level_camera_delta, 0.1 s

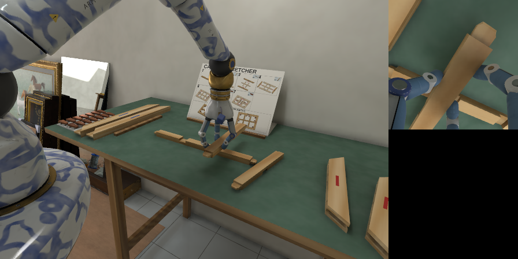R 86 322 677, 2 100 1, -84 1 54, 47, tips 0 -23 148, 32 17 147, -31 17 146. Base. Camera 404, 1 38 92, 100 -3 0

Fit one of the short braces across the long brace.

R475511519500499501485t500519492i491485496m508486496
